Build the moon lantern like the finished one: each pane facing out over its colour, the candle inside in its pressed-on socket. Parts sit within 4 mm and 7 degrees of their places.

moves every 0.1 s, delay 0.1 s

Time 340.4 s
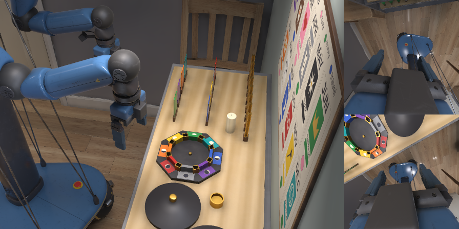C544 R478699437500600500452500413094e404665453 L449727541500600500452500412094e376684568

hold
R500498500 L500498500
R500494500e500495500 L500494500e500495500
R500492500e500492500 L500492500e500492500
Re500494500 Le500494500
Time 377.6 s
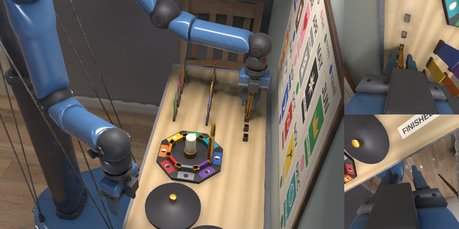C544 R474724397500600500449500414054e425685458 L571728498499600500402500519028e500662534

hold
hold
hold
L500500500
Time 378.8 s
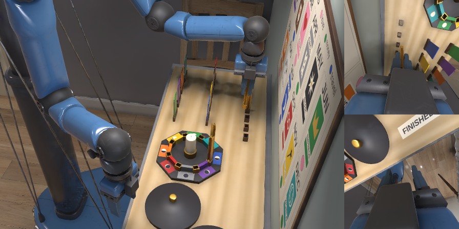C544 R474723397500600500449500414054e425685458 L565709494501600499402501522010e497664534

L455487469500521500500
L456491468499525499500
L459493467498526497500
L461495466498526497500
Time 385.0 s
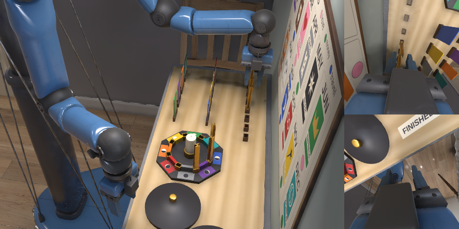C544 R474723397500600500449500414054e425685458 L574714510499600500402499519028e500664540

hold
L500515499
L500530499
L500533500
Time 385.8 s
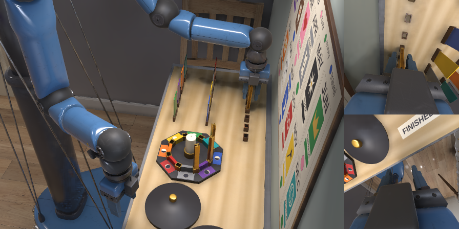C544 R474724397500600500449500414054e425685458 L574730509500600500402500519028e500664540

hold
hold
hold
hold
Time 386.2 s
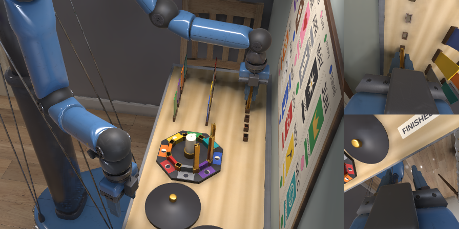C544 R474724397500600500449500414054e425685458 L573730509500600500402500519010e500664540

L500497500
L500480500
L499462498500499500500
L493452493500492500500
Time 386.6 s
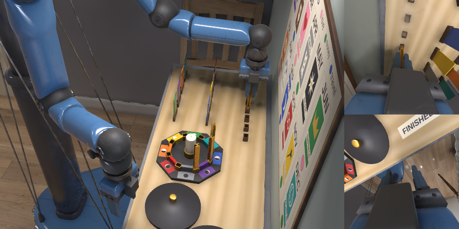C544 R474724397500600500449500414054e425685458 L573724509500600500402500519010e499665540

L484453488500483500500
L475469480500476501500
L468486473500472501500
L465498469500470501500
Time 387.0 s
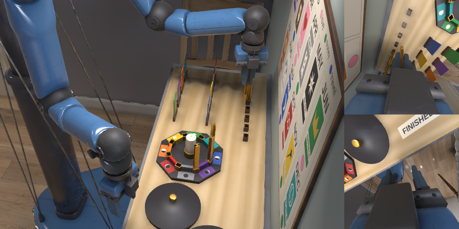C544 R474723397500600500449500414054e425685458 L564707501501600500401501485010e494667537

L464503469500469501500
L465506470500469500500
L465508470500469500500
L465510470499469501500
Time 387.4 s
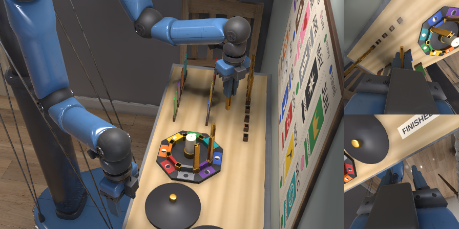C544 R474724397500600500449500414054e425685458 L548710487501600501419501442010e485671533

L465512470499471501500
L464514470500478500500
L466515471500485500500
L477517480499492500500
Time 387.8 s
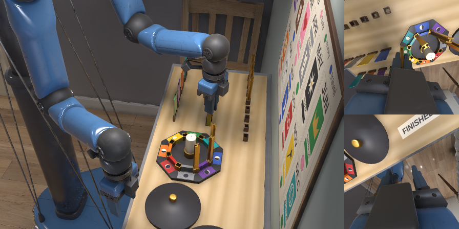C544 R474723397500600500449500414054e425685458 L534715476500600501441501419010e479673531

L489517491
L496510497
L500503500
hold
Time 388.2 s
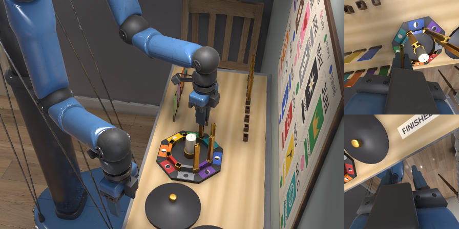C544 R474724397500600500449500414054e425685458 L529721471500600500445500417010e476674530

hold
hold
hold
L500500500
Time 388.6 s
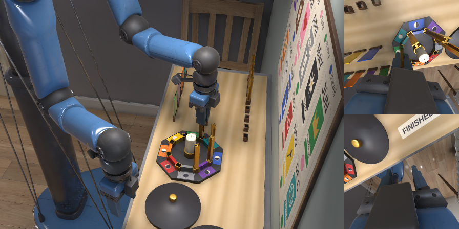C544 R474724397500600500449500414054e425685458 L530721472500600500445500417010e476674530

L501501500
L501503500
L500505501
L500505501
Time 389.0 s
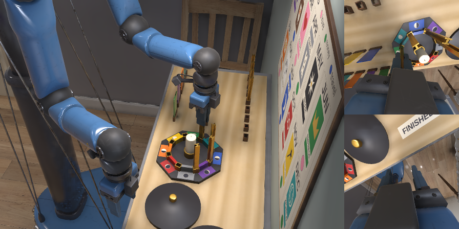C544 R474724397500600500449500414054e425685458 L530722472500600500445500417010e476674530

L500505500
L500505500
L500505500
L500506500
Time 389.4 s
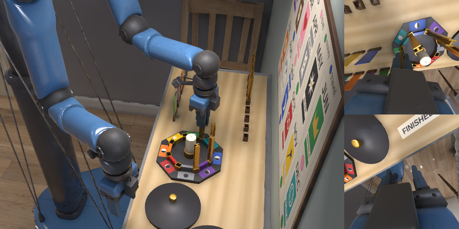C544 R474724397500600500449500414054e425685458 L530724472500600500445500417010e476674530

L500506500
L500505500501500500518
L500503500
L500500500500500500500
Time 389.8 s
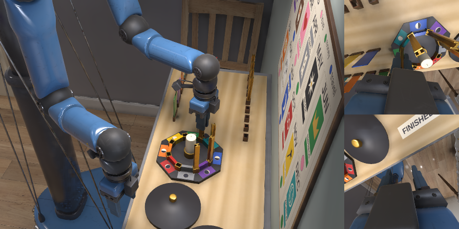C544 R474724397500600500449500414054e425685458 L530727472500600500445500417010e476674530

hold
hold
hold
hold
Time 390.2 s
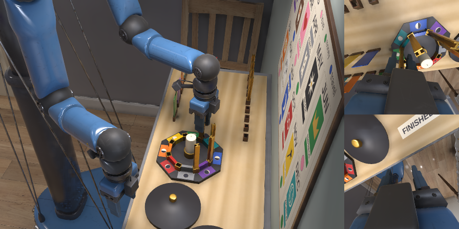C544 R474724397500600500449500414054e425685458 L530727472500600500445500417028e476674530

hold
hold
L500481500
L501460501
L505448501497500498500
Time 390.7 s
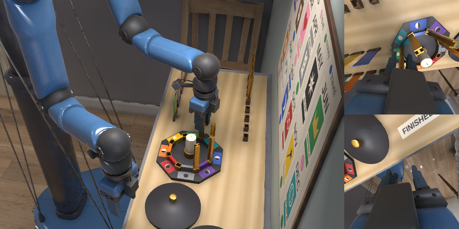C544 R474724397500600500449500414054e425685458 L530724472500600500445500417028e476674530

L511449504496501496500
L526467514499506498500
L539488523502513501500
L541501529503521503500
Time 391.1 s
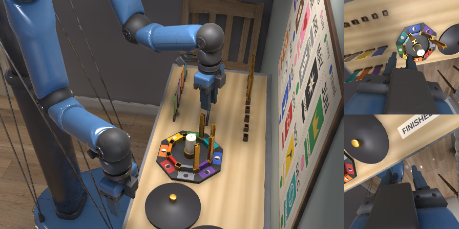C544 R474723397500600500449500414054e425685458 L536704474504600496442499419028e480672529

L536504532503527502500
L531505534502530501500
L528504535501531500500
L527504536500531499500
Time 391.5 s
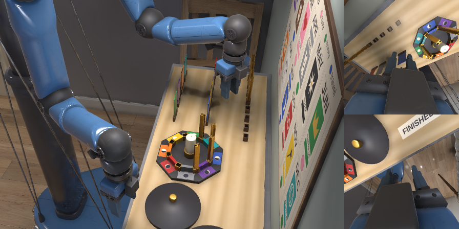C544 R474724397500600500449500414054e425685458 L552705488500600500416499446028e489668532

L526504536500531499500
L526505537501531500500
L527505537501530500500
L528505539500525500500
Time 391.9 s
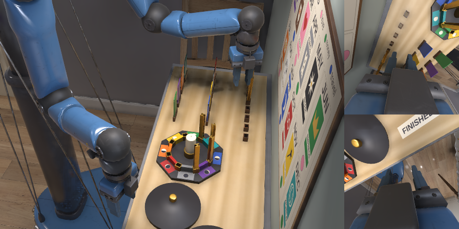C544 R474723397500600500449500414054e425685458 L564707504500600500400500491028e495667538

L526507539500518499500
L518512528500510499500
L509516516
L503511506
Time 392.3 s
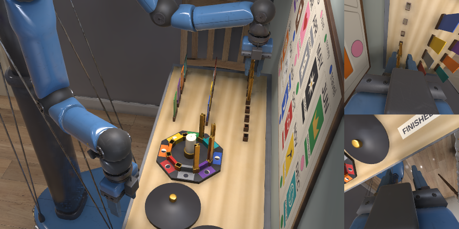C544 R474724397500600500449500414054e425685458 L575711519500600500402500519028e500665544

hold
hold
hold
L499515500
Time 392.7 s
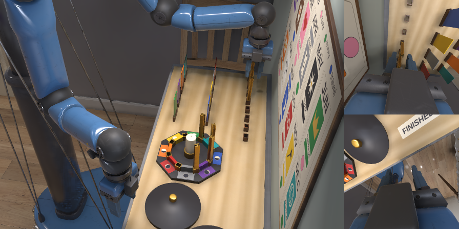C544 R474724397500600500449500414054e425685458 L576714521500600500402500519028e500665545

L499530500
L500533500
L500528500
L500519500
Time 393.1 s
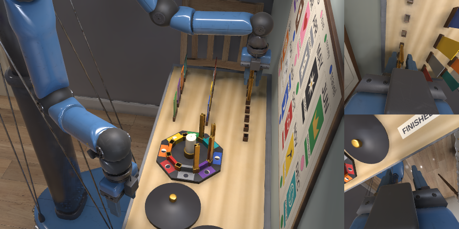C544 R474723397500600500449500414054e425685458 L576724521500600500402500519028e499666545

L500509500500500500472
L500503500
hold
hold
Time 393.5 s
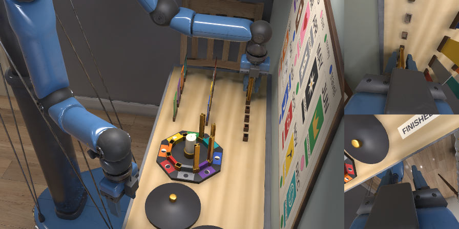C544 R474724397500600500449500414054e425685458 L576730521500600500402500519028e500666545

L500499500
hold
hold
hold
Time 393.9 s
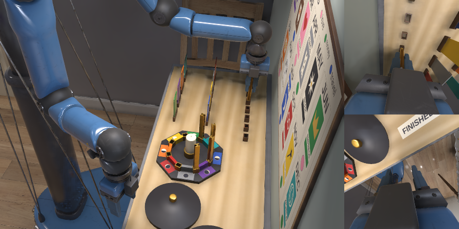C544 R474724397500600500449500414054e425685458 L576730521500600500402500519010e500666545

L500496500
L499480499
L498463498500498500500
L491453493500491500500
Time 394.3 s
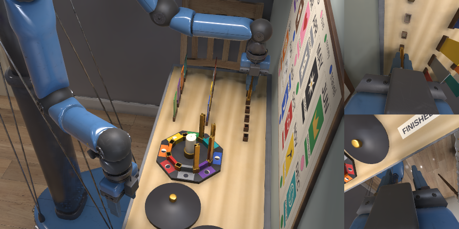C544 R474724397500600500449500414054e425685458 L576726521500600500402500519010e499666545

L484452487500484500500
L476465481500477500500
L470481477500471500500
L469491476499468499500
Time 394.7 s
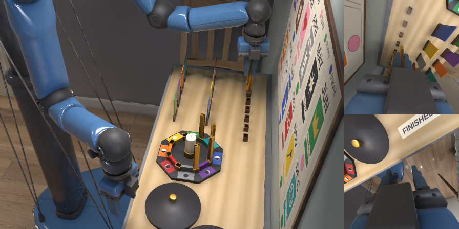C544 R474724397500600500449500414054e425685458 L568707514501600500400501491010e494669542

L470496475497467498500
L470498475496467497500
L470498476496467497500
L470499476496467498500
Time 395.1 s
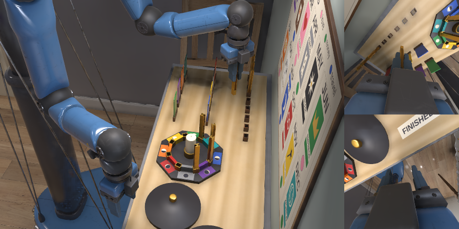C544 R474724397500600500449500414054e425685458 L556705505505600498414503449010e486673541

L471500475495467500500
L471502475495468501500
L470503476496468502500
L470503476496467502500
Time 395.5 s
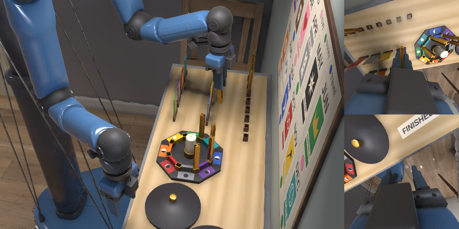C544 R474724397500600500449500414054e425685458 L541705492508600494454499411010e476677539

L469504476497467503500
L467506475498468504500
L465510474499471505500
L467519475502478506500
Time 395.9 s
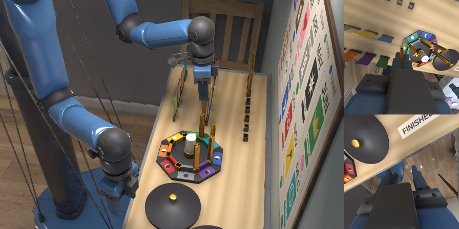C544 R474723397500600500449500414054e425685458 L529707483507600494495495400010e471678538

L472526480504485506500
L483526488503492504500
L493522496
L499513500
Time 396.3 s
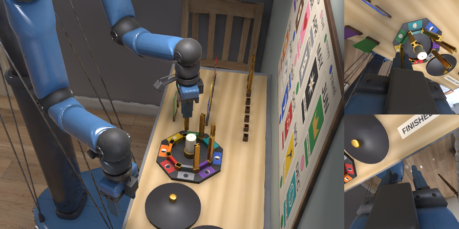C544 R474724397500600500449500414054e425685458 L517717474500600500520500402010e468678535

L500504501
hold
hold
hold
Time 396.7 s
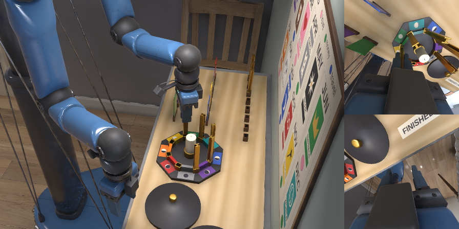C544 R474723397500600500449500414054e425685458 L517721474500600500520500402010e468678535

hold
hold
L500501500501500500500
L500502500
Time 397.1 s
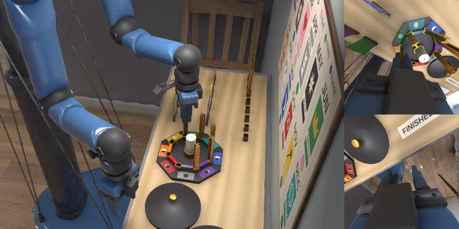C544 R474724397500600500449500414054e425685458 L517721474500600500520500402010e468678535

L500503500
L500505500
L500506500
L499506500
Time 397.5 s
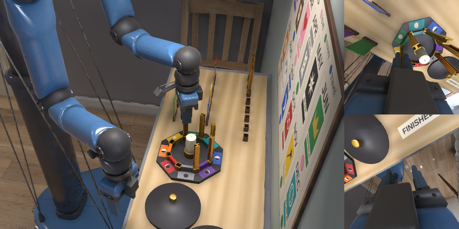C544 R474724397500600500449500414054e425685458 L517722474500600501520501402010e468678535

L500505500
L500505500
L500505500
L500505500
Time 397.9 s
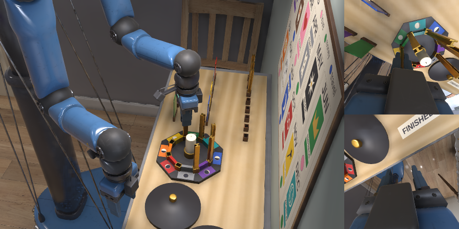C544 R474724397500600500449500414054e425685458 L517725474500600501520501402010e467678536

L500505500500500500518
L500503500
hold
hold
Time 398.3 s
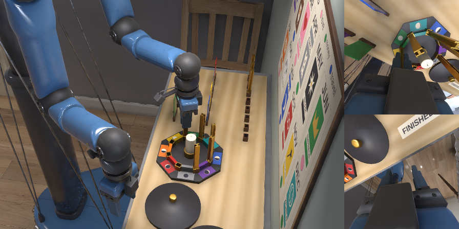C544 R474723397500600500449500414054e425685458 L517727474500600501520501402010e467678536

hold
hold
hold
hold
